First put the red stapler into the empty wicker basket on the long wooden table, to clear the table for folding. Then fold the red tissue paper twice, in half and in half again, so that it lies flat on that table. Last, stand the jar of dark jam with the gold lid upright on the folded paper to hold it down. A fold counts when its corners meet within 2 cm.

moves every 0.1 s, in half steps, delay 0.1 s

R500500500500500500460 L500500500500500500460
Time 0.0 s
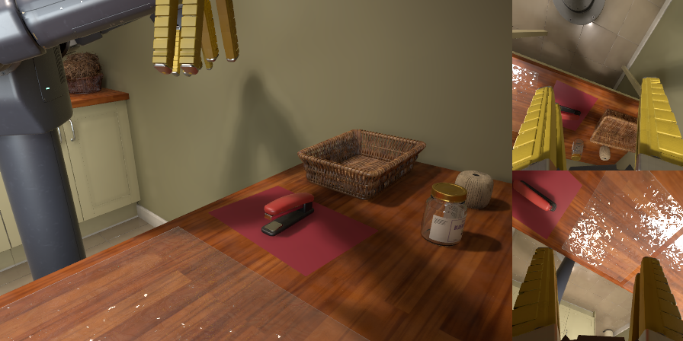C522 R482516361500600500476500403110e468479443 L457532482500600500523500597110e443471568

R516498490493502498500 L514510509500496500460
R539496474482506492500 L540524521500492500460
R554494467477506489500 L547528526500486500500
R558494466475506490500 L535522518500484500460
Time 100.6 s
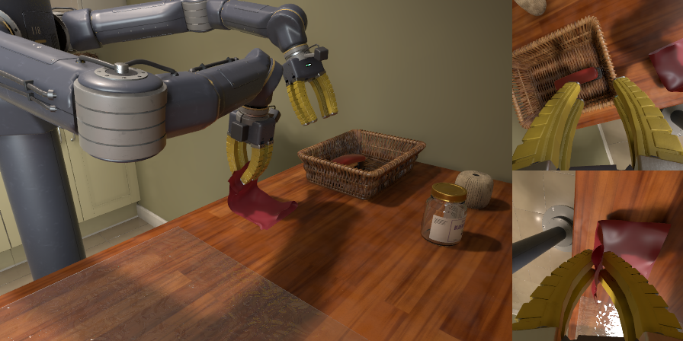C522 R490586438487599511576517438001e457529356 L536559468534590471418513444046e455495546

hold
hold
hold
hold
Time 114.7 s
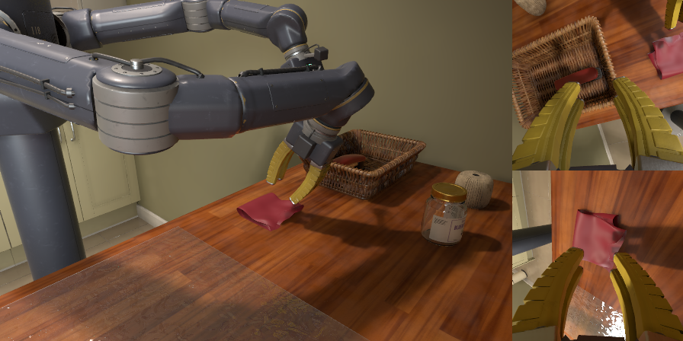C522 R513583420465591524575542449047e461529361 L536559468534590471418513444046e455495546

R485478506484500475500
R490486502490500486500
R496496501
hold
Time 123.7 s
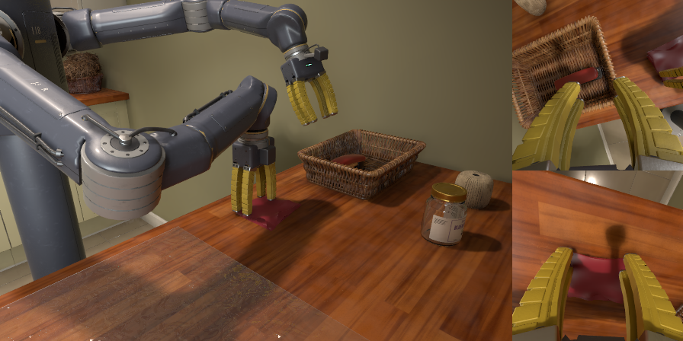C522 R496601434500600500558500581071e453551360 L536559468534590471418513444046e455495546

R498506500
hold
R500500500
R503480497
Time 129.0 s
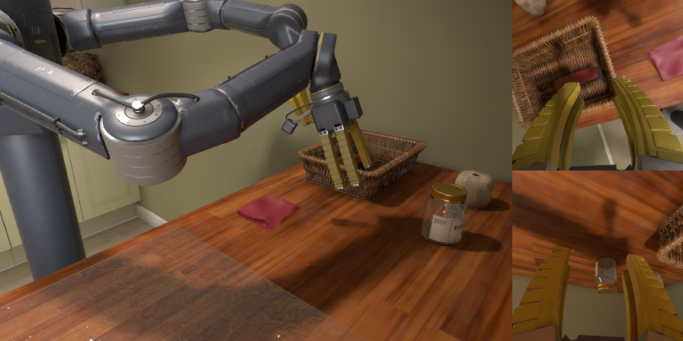C522 R548573409537591484543499590078e460540366 L536559468534590471418513444046e455495546

R596492479491488481500
R596496481494488483500
R587502483495492487500
R575504486
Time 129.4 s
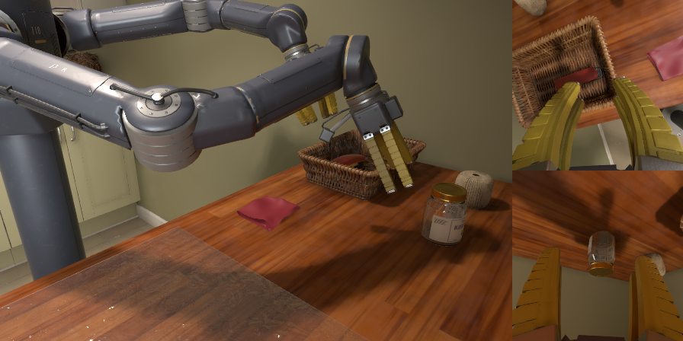C522 R568572404547586483534500594099e465539374 L536559468534590471418513444046e455495546

R552502492
R524500496
hold
hold
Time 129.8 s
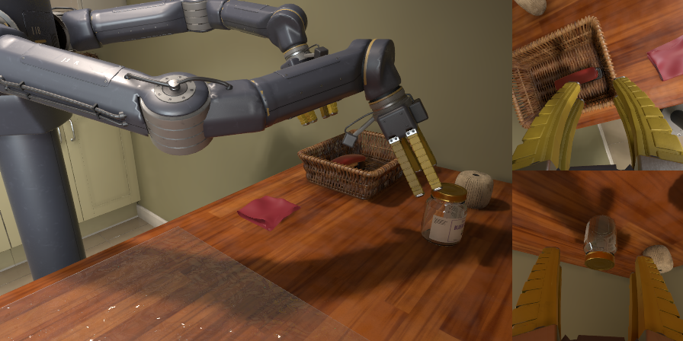C522 R577572403549585482534500594099e469536383 L536559468534590471418513444046e455495546

hold
R515518501
R529536501
R535550500
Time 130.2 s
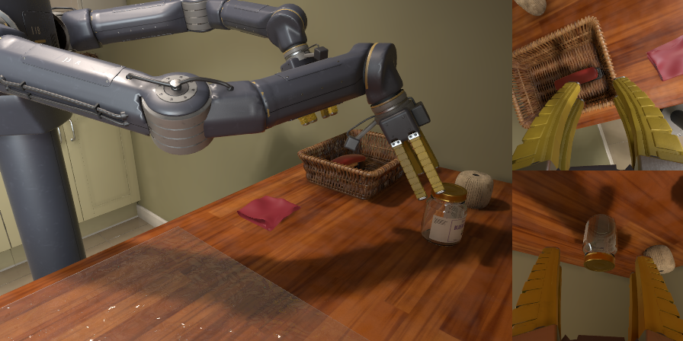C522 R579575403550585482534500594099e469536384 L536559468534590471418513444046e455495546

R534552494
R529548491
R525540492
R519528493
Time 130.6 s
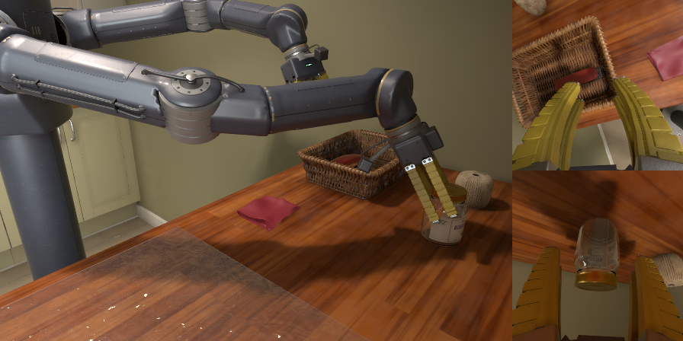C522 R586586401549585482534500594099e472535395 L536559468534590471418513444046e455495546

R512518497
R506508499
R502502500
hold
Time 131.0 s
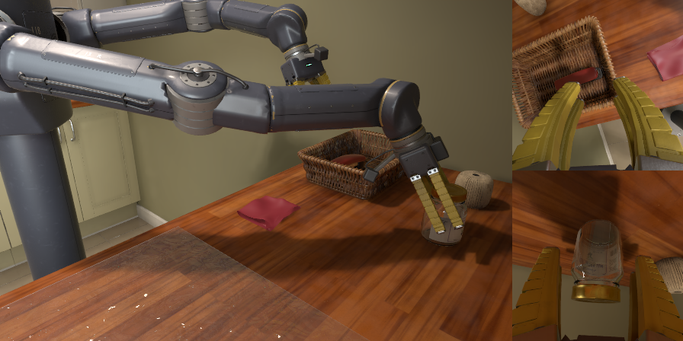C522 R588589401550585482534500594099e473533401 L536559468534590471418513444046e455495546

R500500502500498500460
R500500500500500500460
R500500500500500500460
R500500500500500500460
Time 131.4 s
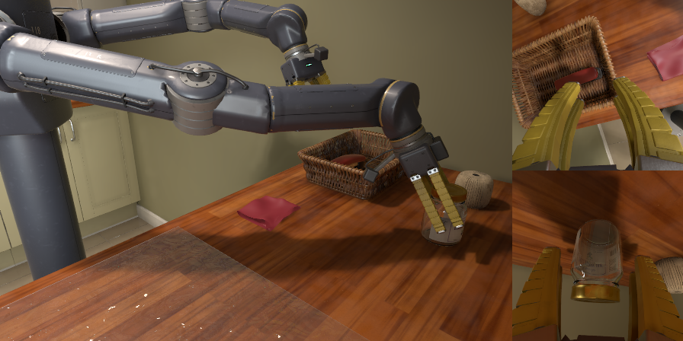C522 R588589401550585482534500594094e473533401 L536559468534590471418513444046e455495546

R500500500500500500460
R500500500500500500460
R500500500500500500460
R500500500500500500490
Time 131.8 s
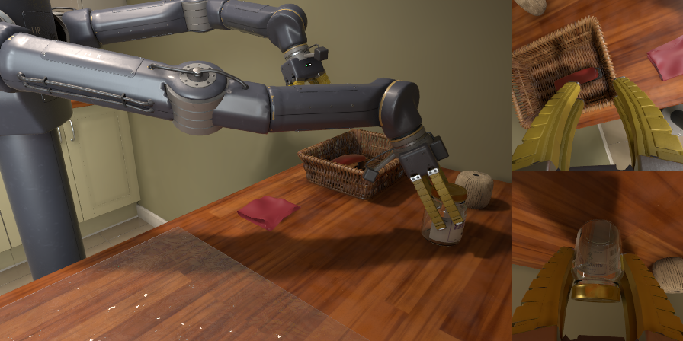C522 R588589401550585483533500594065e473533401 L536559468534590471418513444046e455495546

R500500500500500500490
R500500500500500500490
hold
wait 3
R500472500
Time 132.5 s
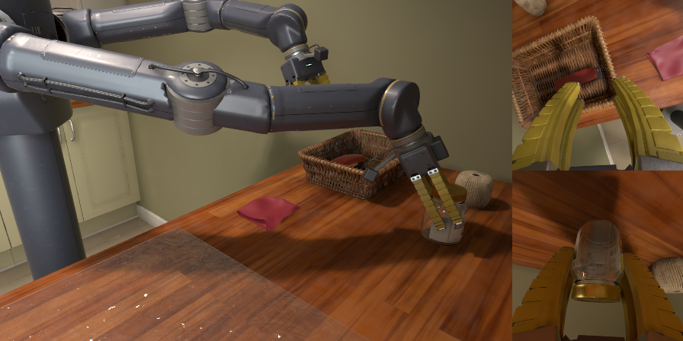C522 R588589401550585483533500594065e473533401 L536559468534590471418513444046e455495546

R500440500
R500412500
R495400503
R474404510500500500500
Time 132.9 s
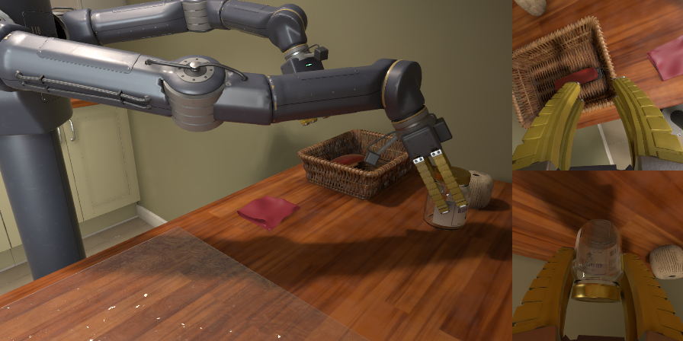C522 R588578401550585482533500594065e473530398 L536559468534590471418513444046e455495546

R452418516
R431452521e476522426
R414478529
R405498531
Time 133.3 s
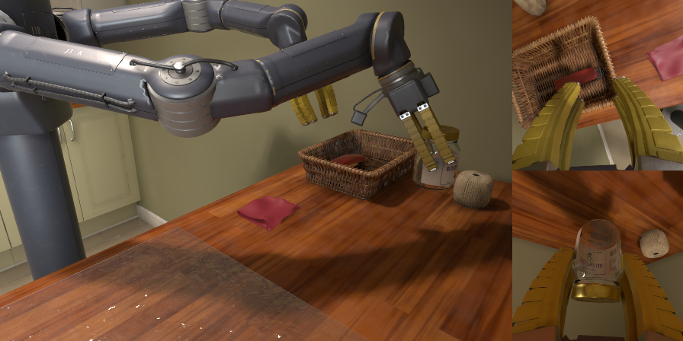C522 R579560404551584482534500594065e470530384 L536559468534590471418513444046e455495546

R401504534
R397508535
R397508535
R397506535
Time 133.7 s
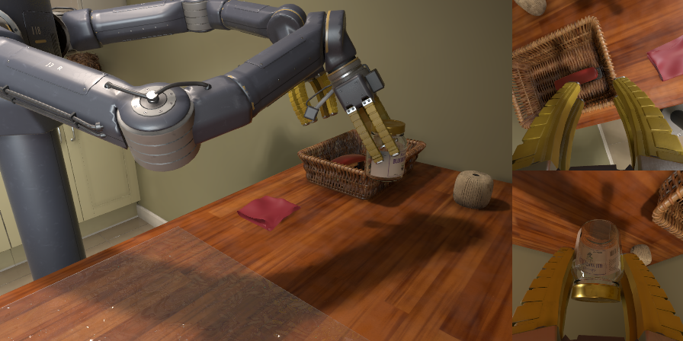C522 R557560412551584482533500594065e463539371 L536559468534590471418513444046e455495546

R397508535
R397508535
R397508535
R397510535
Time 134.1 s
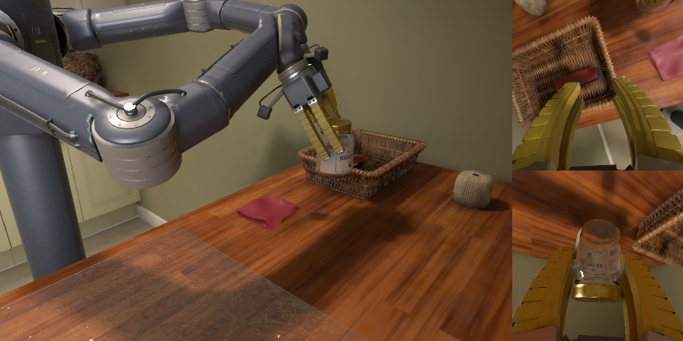C522 R534561419551584482533499594065e458540362 L536559468534590471418513444046e455495546

R397512535
R407530533
R418554528
R443568518e490536500
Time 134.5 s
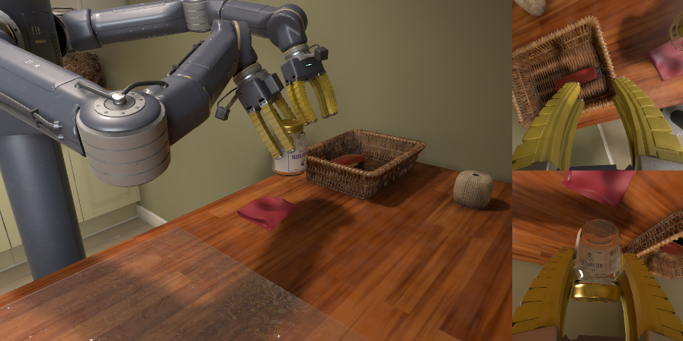C522 R513564426551584483533499594065e457537358 L536559468534590471418513444046e455495546

R471568509
R489548505
R497520503
hold
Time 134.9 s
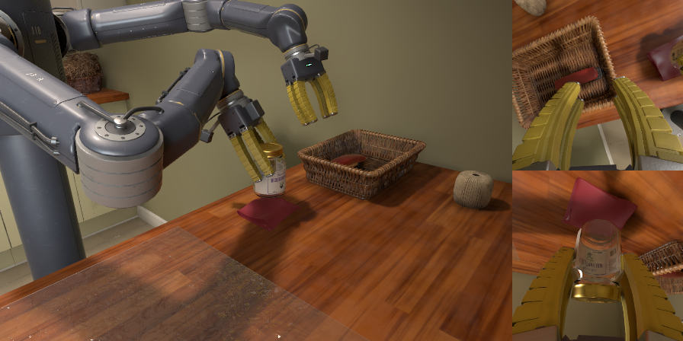C522 R505577429550585482534500594065e454545358 L536559468534590471418513444046e455495546

hold
R500516500
R500532500
R500536500
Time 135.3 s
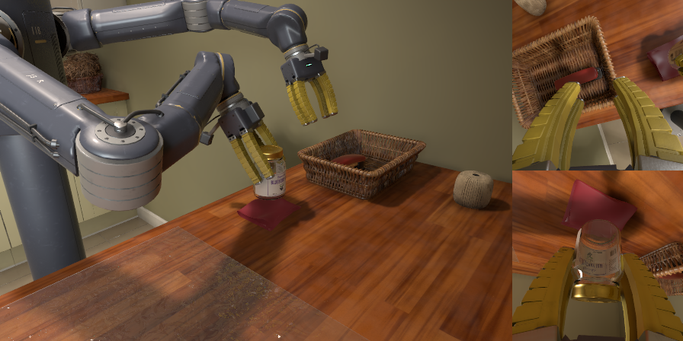C522 R505579429550585482533500594065e453547358 L536559468534590471418513444046e455495546

R498532500
R498524500
R500516500
R500510500
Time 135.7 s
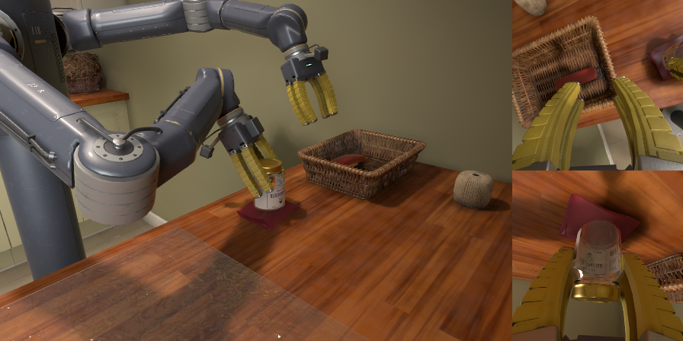C522 R504587429550585482533500594065e451552358 L536559468534590471418513444046e455495546

R500508500500500500533
R500504500
hold
hold
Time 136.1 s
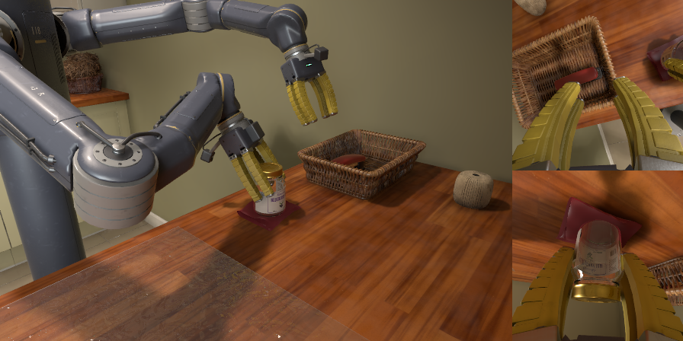C522 R505588429550585482534500594065e451553358 L536559468534590471418513444046e455495546

hold
hold
hold
hold
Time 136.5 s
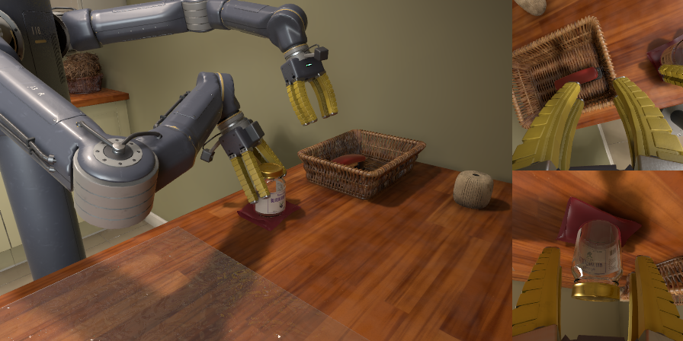C522 R505588429550585482533500594099e451553358 L536559468534590471418513444046e455495546

hold
hold
hold
hold
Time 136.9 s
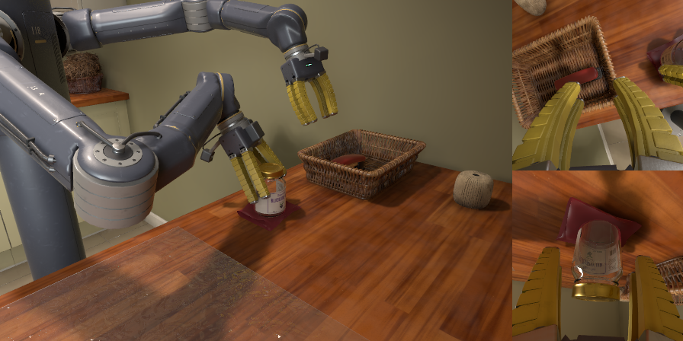C522 R505588429550585482533500594099e451553358 L536559468534590471418513444046e455495546

R485476506
R470450511
R460432514
R454422515
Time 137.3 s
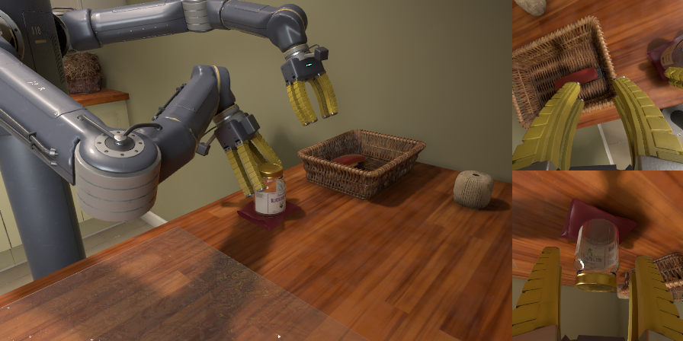C522 R501583430550585483533500594099e453549358 L536559468534590471418513444046e455495546

R453416517
R453416517
R456424515
R462436513e521398511
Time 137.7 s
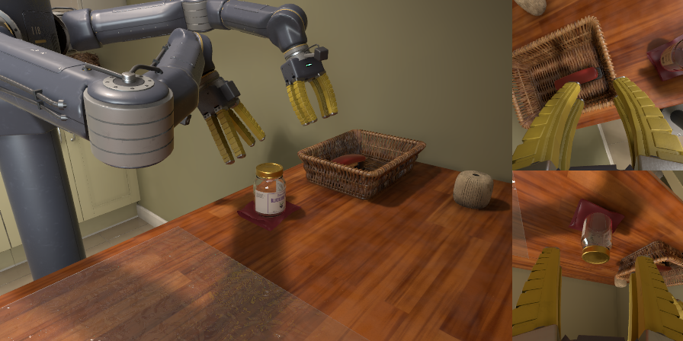C522 R491565434551584483533499594099e460529359 L536559468534590471418513444046e455495546

R477464508
R492488502
hold
hold
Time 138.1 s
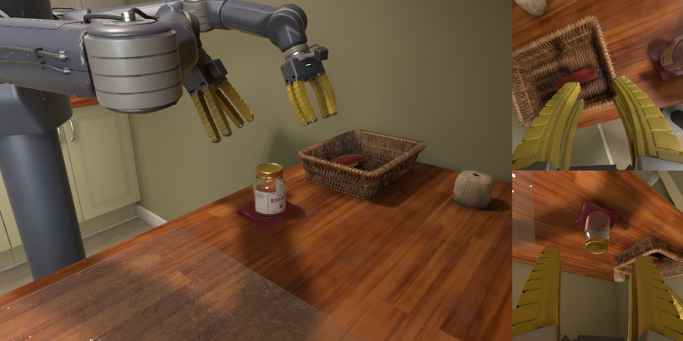C522 R486557436550585482533500594099e462515360 L536559468534590471418513444046e455495546

hold
hold
hold
hold
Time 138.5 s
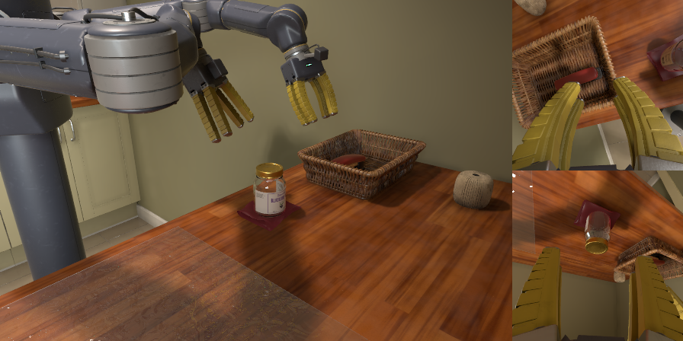C522 R486557436550585482534500594099e462515360 L536559468534590471418513444046e455495546

hold
hold
hold
hold
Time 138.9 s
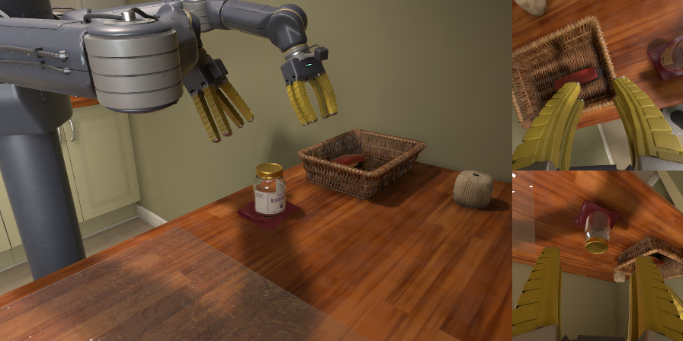C522 R486557436550585482534500594099e462515360 L536559468534590471418513444046e455495546

done
